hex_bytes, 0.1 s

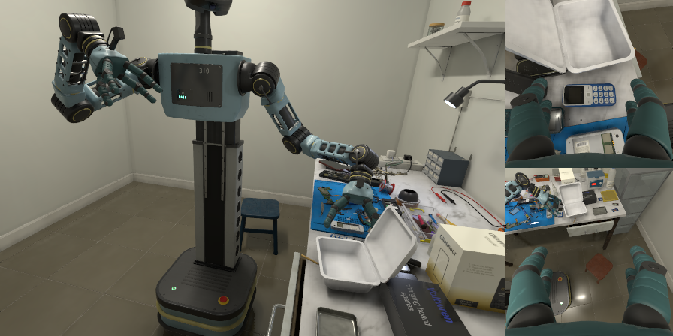R -282 50 668, 68 66 -32, -42 -1 -91, 112, tips 19 -66 131, 19 66 131, -19 66 131, -19 -66 131. L 295 387 657, -26 77 -59, -92 0 40, 112, tips 19 66 131, 19 -66 131, -19 -66 131, -19 66 131. Camera 438, 1 32 95, 100 -5 0

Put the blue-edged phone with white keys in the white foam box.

8008008008008008000008008008008008008008008008008008008007FD7FD85E800800800000800800800800800800800800800800800800
